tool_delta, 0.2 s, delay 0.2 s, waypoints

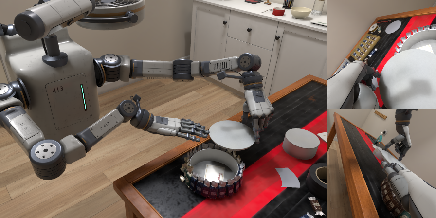R 51 625 756, 37 93 3, 93 -37 -1, 29, tips 55 104 75, 27 143 97, 4 152 103, -17 145 97, -40 123 85. L 285 567 748, 0 100 -1, -21 1 98, 58, tips 13 4 124, 14 -94 127, 6 -44 74, -10 -40 66, -20 -36 58. Camera 1423, 0 54 84, 100 0 0

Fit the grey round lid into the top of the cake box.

R495488496500494511502t500500499i500500500m501503497r500500500l500500500 L521477499500501512499t502499501i501501500m500500500r500500500l500500499
